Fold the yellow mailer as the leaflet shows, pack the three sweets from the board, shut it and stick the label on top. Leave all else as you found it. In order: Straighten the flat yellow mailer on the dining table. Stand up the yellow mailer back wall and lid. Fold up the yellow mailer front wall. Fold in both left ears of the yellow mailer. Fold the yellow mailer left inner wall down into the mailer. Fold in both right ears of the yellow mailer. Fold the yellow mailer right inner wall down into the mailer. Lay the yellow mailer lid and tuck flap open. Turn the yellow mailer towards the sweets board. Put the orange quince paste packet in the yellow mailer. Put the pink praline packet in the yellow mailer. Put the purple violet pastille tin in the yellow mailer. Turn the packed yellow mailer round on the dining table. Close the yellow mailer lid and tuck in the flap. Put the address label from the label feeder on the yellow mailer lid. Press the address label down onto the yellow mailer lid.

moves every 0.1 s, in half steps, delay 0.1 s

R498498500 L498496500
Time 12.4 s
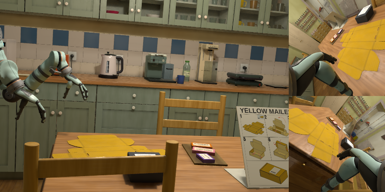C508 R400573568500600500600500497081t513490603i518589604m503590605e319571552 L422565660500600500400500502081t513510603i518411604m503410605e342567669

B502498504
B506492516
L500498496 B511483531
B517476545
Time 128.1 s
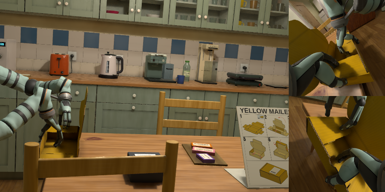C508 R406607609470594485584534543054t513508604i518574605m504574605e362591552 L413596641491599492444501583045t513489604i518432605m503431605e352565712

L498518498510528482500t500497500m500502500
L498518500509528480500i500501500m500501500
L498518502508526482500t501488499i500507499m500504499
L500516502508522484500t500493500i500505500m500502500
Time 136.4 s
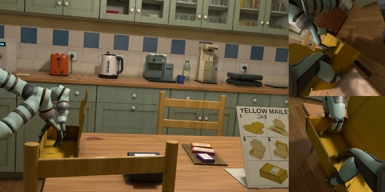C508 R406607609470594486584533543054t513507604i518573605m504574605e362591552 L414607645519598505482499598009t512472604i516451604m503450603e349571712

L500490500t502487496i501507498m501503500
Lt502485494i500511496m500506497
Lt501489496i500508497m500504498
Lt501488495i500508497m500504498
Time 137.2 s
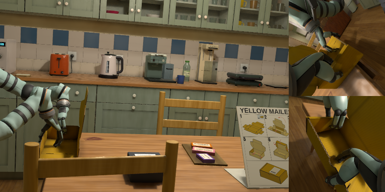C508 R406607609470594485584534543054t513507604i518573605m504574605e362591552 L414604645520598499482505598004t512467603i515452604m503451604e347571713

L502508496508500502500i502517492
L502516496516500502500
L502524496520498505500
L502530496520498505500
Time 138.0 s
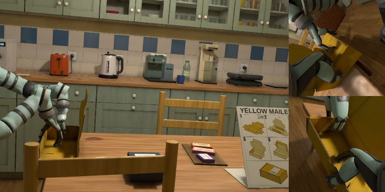C508 R406607609470594485584534543054t513508604i518574605m504576605e362591552 L414605644518598513481491598003t511469603i514454603m503453602e351568710

R498498496496500506500 L502526502
R498472498498500502500
R496452506502500496500
R490446516506498490500t500491500i500502500m500502500
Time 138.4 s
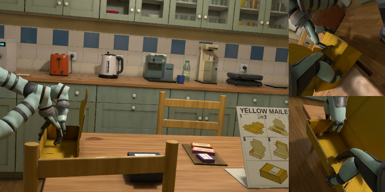C508 R406603609470594486584533543055t513509604i518576606m504576605e363591552 L414606644518598513481490598003t512470603i514455602m503454602e352569710

R483454524508498482500t500486500i500505500m500505500
R488474518506500486500t500489500m500505500
R496494504502500496500t500495500
hold
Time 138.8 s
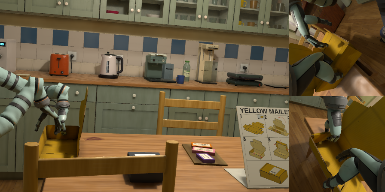C508 R403596613480598490587522544071t513497605i518580606m504580605e364590553 L414606644518598513481490598003t512470603i514455602m503454602e352568710

R500498500500500500500 L500500500500500500500
R500498500
hold
L498502500
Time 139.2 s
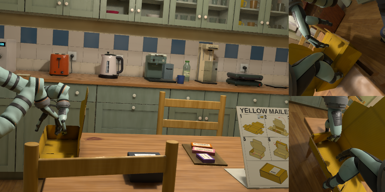C508 R404596613480598490587522544071t512497605i518581606m504581605e364590553 L414606644518598513481491598003t512470603i514454603m503454603e352568711

hold
hold
R496494504502500496500
R490488510504498490500
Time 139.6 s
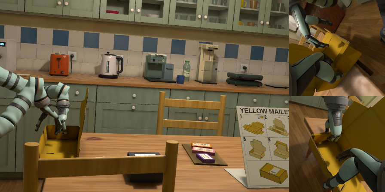C508 R403596613481598491587521544071t512497605i518581606m504581605e364590553 L414605644518598513481491598003t512470603i514454603m503453603e352568711

R479480519508498482500
R473474529513500476500
R471480537515500472500
R471490541517498470500
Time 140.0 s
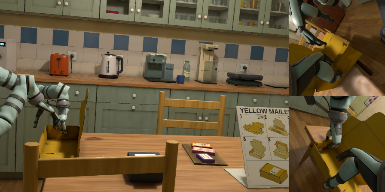C508 R400591619496600498589504546071t512497605i518581606m504581605e362591553 L414605644518598513481491598003t512470603i514454603m503453603e351568711

R469498545517498470500
R469504545517500470500
R469506545517500470500
R469506545517500470500
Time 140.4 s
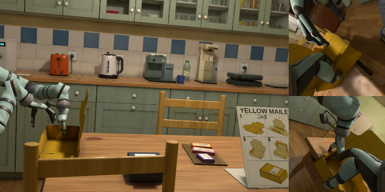C508 R394592629519598510586478545071t513497605i518581606m504581605e358594553 L414605644518598513481491598003t512470603i514454603m503453603e351568711

R477508539513500476500
R489512528508500484500
R500516516506500490500
R510522506
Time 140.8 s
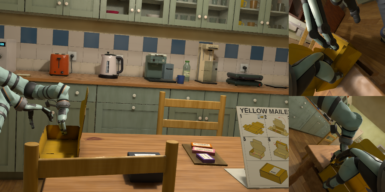C508 R391594637535592518581461543071t513497605i518581606m504581605e356596553 L414605644518598513481491598003t512470603i514454603m503453603e352568711

R512524502e512490484
R508520500e510492486
R504516500
R504520500
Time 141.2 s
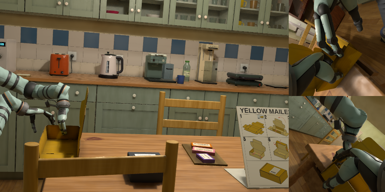C508 R393598638536591519581459542072t513497605i518581606m504582604e358594550 L414605644518598513481491598003t512470603i514454603m503453603e351568711

R504520500
R504518500m500496503
R504516500
Rm500490503
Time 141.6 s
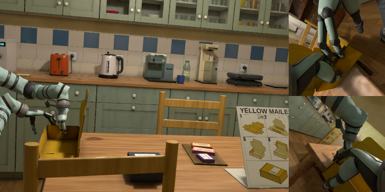C508 R393600638538590520580457542076t513497605i518581606m504590603e358595549 L414606644518598513481490598004t512470603i514454603m503453603e351568710

Rm500486503
R502512500498500506500m499484503
Rm499482503
Rm500480503
